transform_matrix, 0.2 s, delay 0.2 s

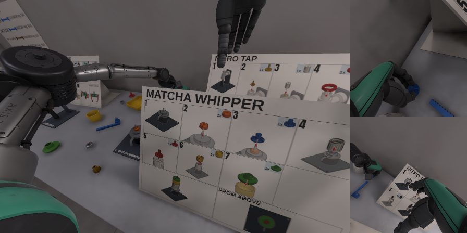R 513 45 1131, 0 0 -100, 100 0 0, 96, tips 15 -12 123, 21 106 124, 4 106 125, -13 107 122, -28 104 102. L 698 219 841, 1 0 -100, -87 50 -1, 11, tips 15 -30 124, 24 -56 125, 6 -56 125, -10 -40 66, -21 -39 60. Base. Head 22 27. Camera 192 34 1204, 69 33 -64, 36 -93 -9
right matrix: 0.000 1.000 -0.001 0.513 1.000 0.000 0.000 0.045 0.000 -0.001 -1.000 1.131; gripper: 0.096; thumb: 0.015 -0.012 0.123; index: 0.021 0.106 0.124; middle: 0.004 0.106 0.125; ring: -0.013 0.107 0.122; little: -0.028 0.104 0.102
left matrix: -0.498 -0.867 0.007 0.698 -0.867 0.498 -0.001 0.219 -0.003 -0.006 -1.000 0.841; gripper: 0.011; thumb: 0.015 -0.030 0.124; index: 0.024 -0.056 0.125; middle: 0.006 -0.056 0.125; ring: -0.010 -0.040 0.066; little: -0.021 -0.039 0.060
base: 0.000 0.000 0.000
head: 0.383 0.470

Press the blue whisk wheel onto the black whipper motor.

right matrix: 0.000 1.000 0.000 0.513 1.000 0.000 0.000 0.045 0.000 0.000 -1.000 1.131
left matrix: -0.498 -0.867 0.007 0.697 -0.867 0.498 -0.001 0.220 -0.003 -0.006 -1.000 0.844; gripper: 0.000; thumb: 0.016 -0.037 0.123; index: 0.024 -0.052 0.124; middle: 0.006 -0.051 0.125; little: -0.021 -0.039 0.059
